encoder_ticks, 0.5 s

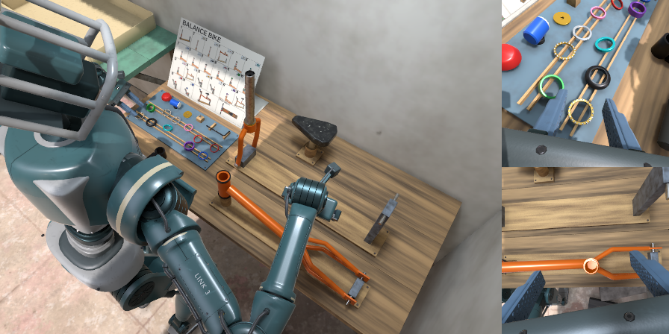R joints 102 113 -94 130 -92 74 7, 326 -439 307, 41 7 -91, 18 -98 0, 110. L joints 21 69 -48 72 -51 57 -100, 413 401 59, 24 -66 -71, -94 -34 1, 46. Torso joints 400. Base. Camera -114 -582 1106, 45 35 -82, 61 -79 0
3211,3331,975,3523,999,2889,2127,110,2284,2829,1498,2872,1471,2696,906,46,400,0,0,2048

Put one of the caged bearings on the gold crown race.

3211,3331,975,3523,999,2889,2127,110,2263,2828,1499,2880,1480,2650,922,50,400,0,0,2048
